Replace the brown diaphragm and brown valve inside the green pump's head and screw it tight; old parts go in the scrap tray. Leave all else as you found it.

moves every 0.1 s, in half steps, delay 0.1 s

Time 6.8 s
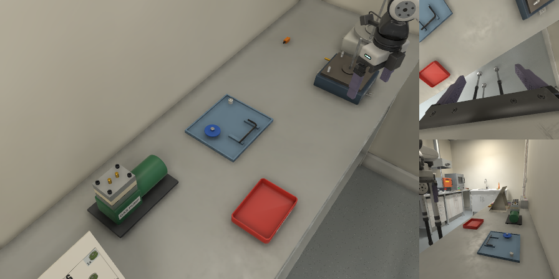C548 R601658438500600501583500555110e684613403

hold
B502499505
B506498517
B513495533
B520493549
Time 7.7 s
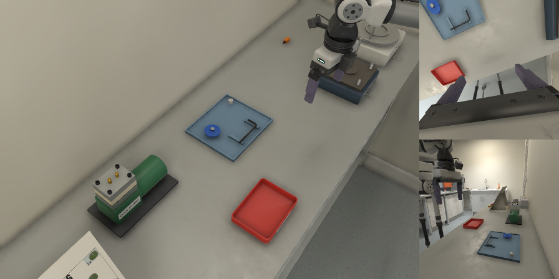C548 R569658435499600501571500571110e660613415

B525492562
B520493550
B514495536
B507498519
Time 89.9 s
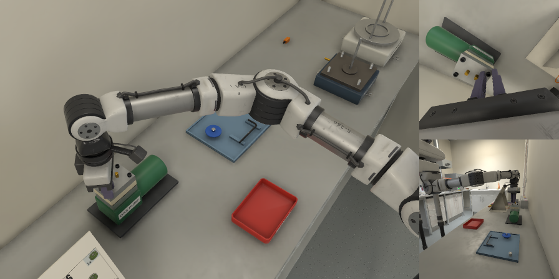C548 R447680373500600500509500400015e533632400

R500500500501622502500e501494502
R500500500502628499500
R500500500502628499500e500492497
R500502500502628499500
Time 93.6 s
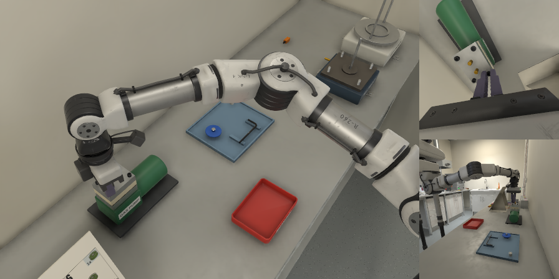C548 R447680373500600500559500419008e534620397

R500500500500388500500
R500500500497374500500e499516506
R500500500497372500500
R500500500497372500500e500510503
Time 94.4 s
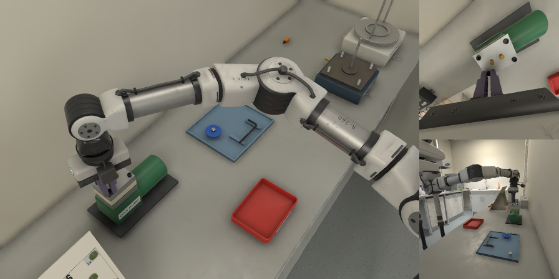C548 R448680373500600500576500565008e534624399

R497502500497372500500
R497502500500372500500e500506500
R497502500498372501500
R499502498498372501500
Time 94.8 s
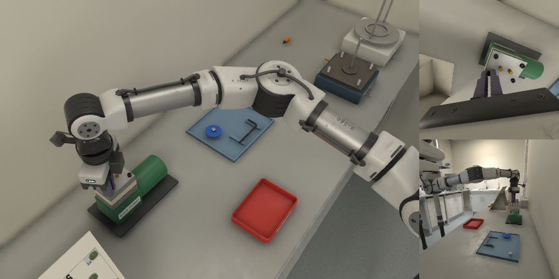C548 R448680373500600500497500600008e534626399

R499502498498372501500e500508503
R499502498498370501500
R497502497497370500500e499504498
R497502497497370500500
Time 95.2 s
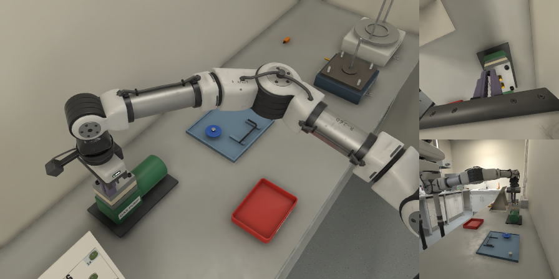C548 R448680374500600500420500561008e534628400

R497502497497372500500
R499502498498372501500e500510503
R500502497498372501500
R500502497497370500500e500502500
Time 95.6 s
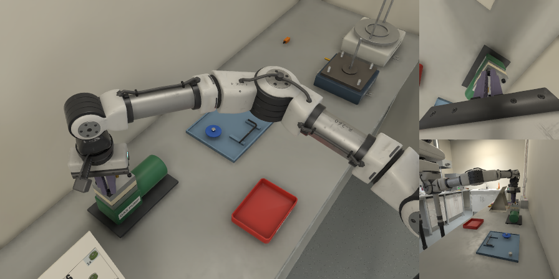C548 R447680374500600500403500476008e534630400

R500502497499370498500
R500502497499372498500e499504498
R500502497497372500500
R500502497497372500500e501504502
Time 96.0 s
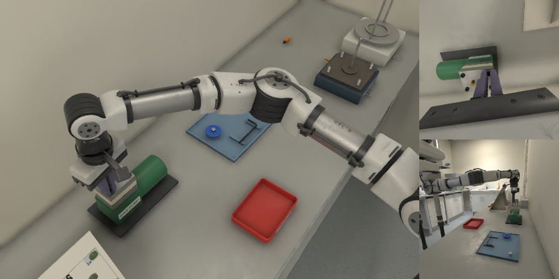C548 R447680374500600500457500410008e533631400

R500502497497398500500
R500502497500444500500
hold
hold
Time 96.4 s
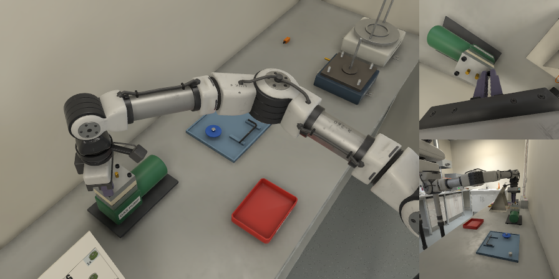C548 R447680373500600501514501401008e533631400

hold
R502502499499500498510
R502502499499500498507
hold
R502502499500502500500
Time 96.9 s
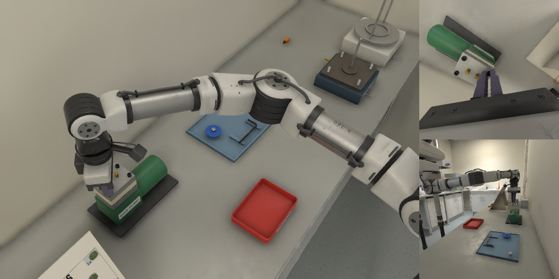C548 R447680373500600500514500401008e533632399

hold
hold
R498500501500526500500
R500500500500574500500e500496500
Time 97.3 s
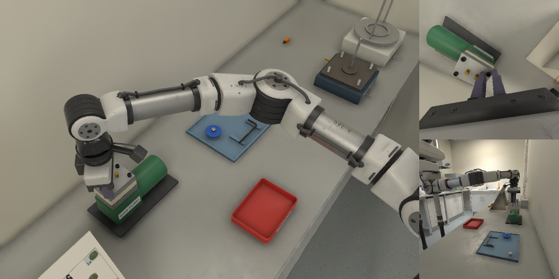C548 R448680373500600500514500401015e533632400

R500500500500610500500
R500498500501624502500e500490500
R500500500502626499500
R500500500502626499500e500490497
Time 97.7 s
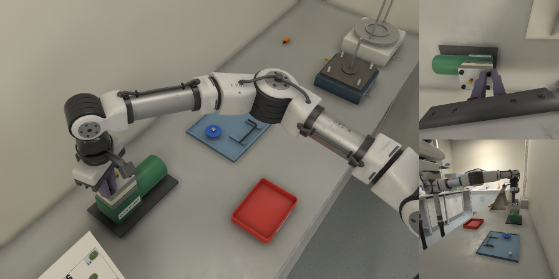C548 R447680373500600500452500412015e534631400

R500500500500626500500
R500498500501626502500
R500500500503626500500e502490499
R500500500502626499500
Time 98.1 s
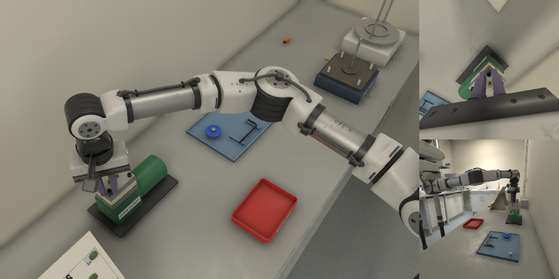C548 R447680373500600500402500481015e534630400

R500500500502626499500
R500500500500626500500e503494500
R500500500501626502500
R500498500501626502500e500490500
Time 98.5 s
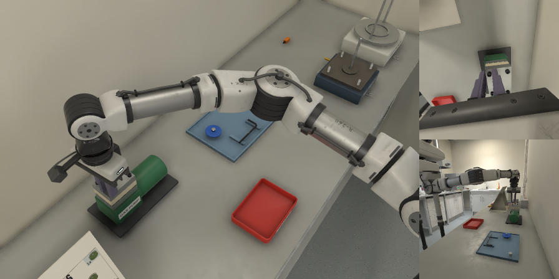C548 R447680373500600500422500563015e534629399

R500500500502626499500e499488496
R500500500502626499500
R500500500500626500500e502488499
R500500500501626502500
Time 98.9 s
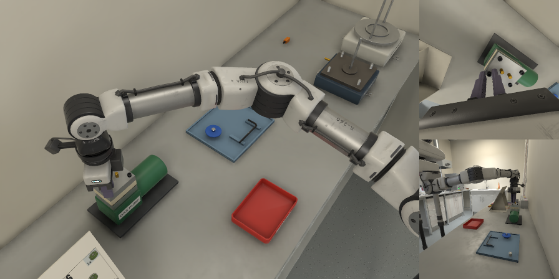C548 R447680373500600500498500600015e534626399

R498500501501628502500
R500500500500626500500e502490499
R500500500500626500500
R500498500502626499500e503482495
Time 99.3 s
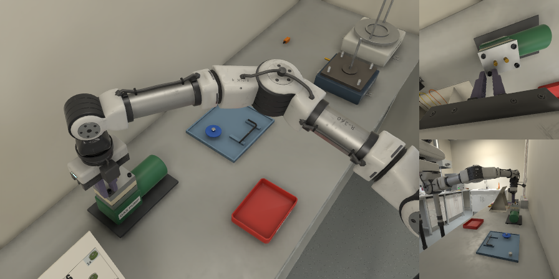C548 R447680373500600500576500565015e534625399

R500500500502626499500
R500500500501626502500e500484497
R500500500501626502500
R500500500501626502500e503484497
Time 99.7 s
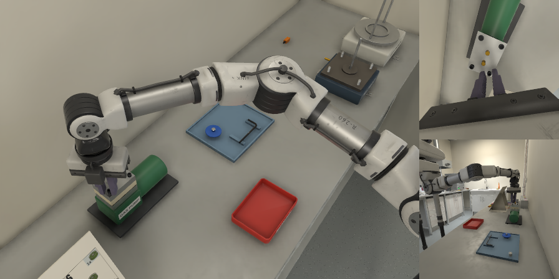C548 R447680373500600500599500484015e534622398

R500500500500600500500
R500500500500554500500
hold
R500500500500502500500
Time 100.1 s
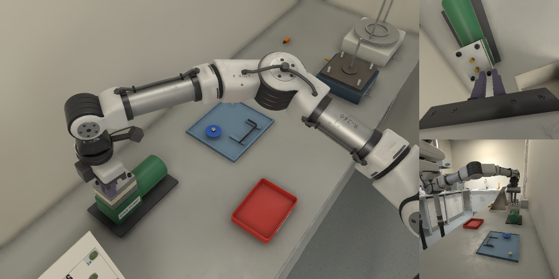C548 R447680373500600500568500426015e535620398

hold
R500500500500500500485
hold
hold
hold
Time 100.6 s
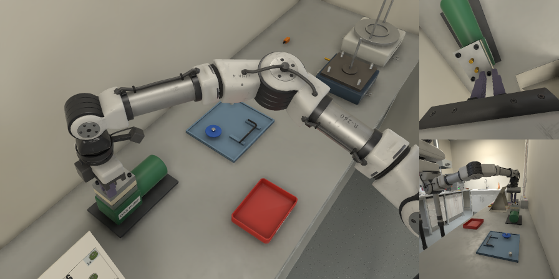C548 R447680373500600500567500425013e535620398

hold
hold
R500500500500492500500
R500500500500450500500
R500500500500406500500e498506501
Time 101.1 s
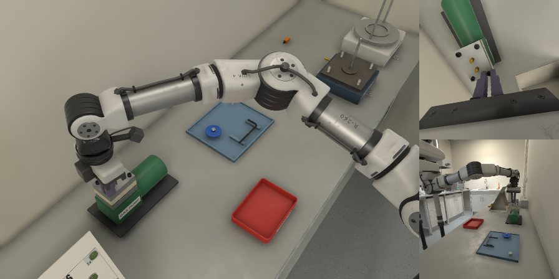C548 R447680373500600500570500429009e535620398

R500500500499380498500
R500500500499376498500e498512501
R500500500497374500500
R500500500498374501500e498510504
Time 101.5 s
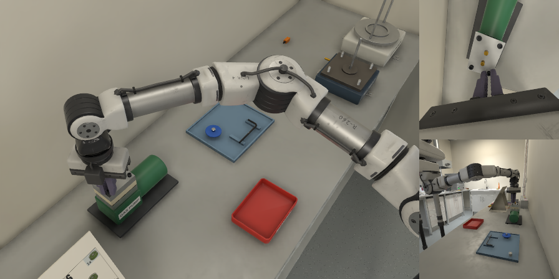C548 R448680373500600500600500502009e534622398

R498500501498374501500
R498500501500374500500e498508501
R497500500499374498500
R497500500500374500500e497508500
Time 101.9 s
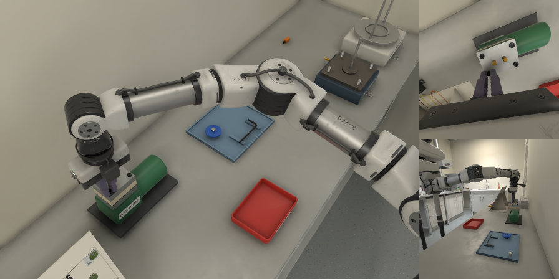C548 R448680373500600500563500578009e534625399

R497500500498374501500
R497502500498374501500e503508503
R497502500497374500500
R497502500497374500500e500506500
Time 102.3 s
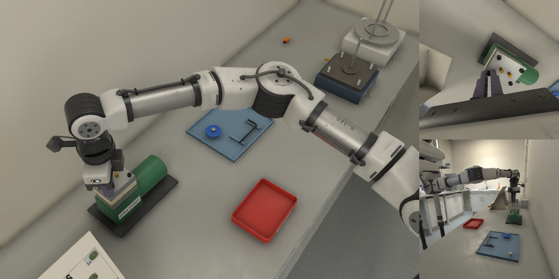C548 R448680374500600500481500598009e534627399

R499502498497374500500
R497502497498374501500e501504502
R497502497498372501500
R497502497497372500500
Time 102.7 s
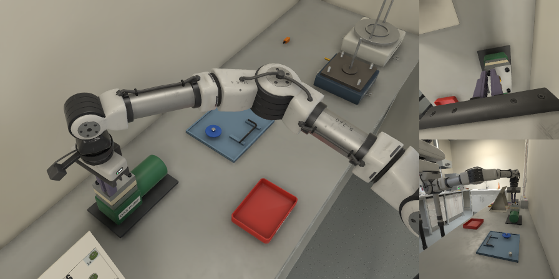C548 R448680374500600500412500548009e534628399

R497502497497374500500e500506500
R499502496497374500500
R500500497497374500500
R500500497497374500500e501504502
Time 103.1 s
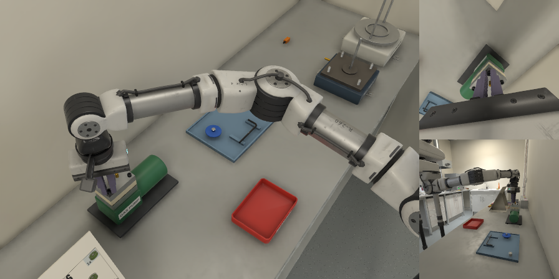C548 R447680374500600500407500463009e534630399

R500498497497374500500
R500498497498372501500
R500498497498374501500e498506501
R500498497499382498500
